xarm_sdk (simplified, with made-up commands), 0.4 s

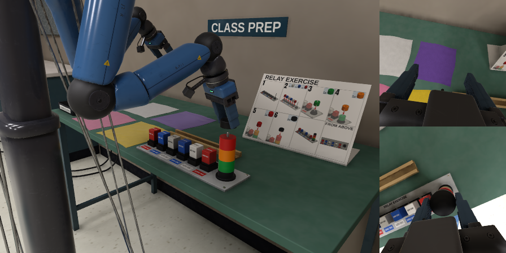R 340 -265 192, 33 -9 -94, -26 -96 0, 49. L 547 260 331, 67 0 -74, -1 -100 0, 94. Base. Camera -296 -755 436, 66 68 -31, 72 -70 1
right.set_servo_cartesian([339.7, -264.6, 192.3, -179.9, -20.1, -15.4])
right.set_gripper_position(447)
left.set_servo_cartesian([546.6, 260.0, 331.3, -179.7, -42.0, -0.8])
left.set_gripper_position(850)
base.move(0.0, 0.0, 0.0)

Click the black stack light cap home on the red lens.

right.set_servo_cartesian([338.4, -267.8, 180.2, -179.9, -20.2, -15.4])
right.set_gripper_position(433)
left.set_servo_cartesian([546.7, 259.9, 331.2, -179.8, -42.0, -0.8])
